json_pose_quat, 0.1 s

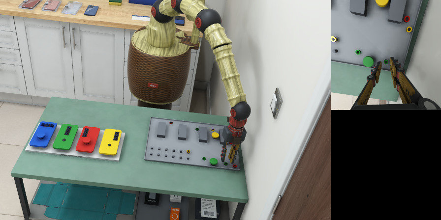R 647 434 48, 1 0 -100, -30 95 0, 27. Base. Camera 1853 208 1220, -78 -6 -62, -14 99 9
{"arm": {"position": [0.647, 0.434, 0.048], "rotation": [0.003, -0.153, 0.988, 0.000], "gripper": 0.027}, "base": [0.000, 0.000, 0.000]}

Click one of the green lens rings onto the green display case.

{"arm": {"position": [0.648, 0.434, 0.038]}}
